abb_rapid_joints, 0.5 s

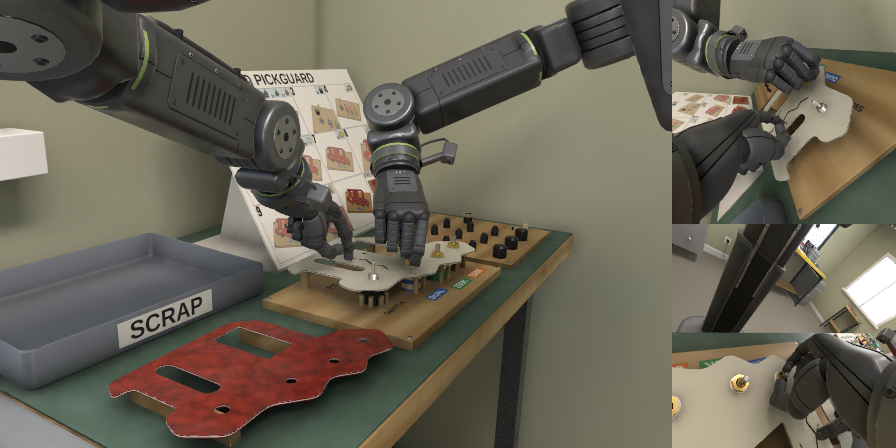R joints 77 18 -107 70 129 -73 -107, 439 -24 30, -6 4 -100, -83 55 7, 3, tips 15 28 90, 15 51 90, 5 36 56, -8 33 51, -17 33 46. L joints 74 44 -104 101 72 -27 -11, 495 79 33, 15 -2 -99, -32 94 -7, 0, tips 28 -66 80, 25 -94 101, 5 -33 54, -8 -32 50, -19 -32 46. Torso joints 794. Base. Camera -68 461 273, 78 -57 -26, -59 -81 1
T_ROB_R: MoveAbsJ [77.5,17.6,-107.4,70.2,128.7,-73.0,-107.2], vmax, fine, tool0;
T_ROB_R: g_MoveTo 2.9;
T_ROB_R: Set_thumb [14.9,27.9,90.2];
T_ROB_R: Set_index [15.2,50.6,90.0];
T_ROB_R: Set_middle [5.2,36.2,56.3];
T_ROB_R: Set_ring [-7.7,33.2,50.8];
T_ROB_R: Set_little [-17.2,32.9,46.2];
T_ROB_L: MoveAbsJ [73.6,43.7,-103.6,101.2,71.8,-26.8,-10.9], vmax, fine, tool0;
T_ROB_L: g_MoveTo 0.0;
T_ROB_L: Set_thumb [27.5,-65.7,79.8];
T_ROB_L: Set_index [24.8,-94.5,101.1];
T_ROB_L: Set_middle [4.6,-33.3,54.1];
T_ROB_L: Set_ring [-8.3,-31.9,49.6];
T_ROB_L: Set_little [-18.5,-32.0,45.9];
Set_torso [794.2];
Set_base [0.0,0.0,0.0];

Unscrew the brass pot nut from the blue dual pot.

T_ROB_R: MoveAbsJ [84.0,31.5,-117.5,94.8,122.8,-30.4,-62.4], vmax, fine, tool0;
T_ROB_R: g_MoveTo 7.1;
T_ROB_R: Set_thumb [15.0,25.0,90.4];
T_ROB_R: Set_index [15.2,52.6,90.0];
T_ROB_R: Set_middle [5.7,36.2,57.0];
T_ROB_R: Set_ring [-7.9,33.4,50.9];
T_ROB_R: Set_little [-17.1,32.9,47.2];
T_ROB_L: MoveAbsJ [73.5,42.1,-104.6,99.6,70.2,-29.5,-10.0], vmax, fine, tool0;
T_ROB_L: g_MoveTo 0.3;
T_ROB_L: Set_thumb [27.5,-65.8,79.6];
T_ROB_L: Set_index [22.8,-61.9,105.9];
T_ROB_L: Set_middle [4.6,-33.3,54.0];
T_ROB_L: Set_ring [-8.4,-32.0,49.5];
T_ROB_L: Set_little [-18.4,-31.6,46.3];
Set_base [0.1,0.0,0.0];
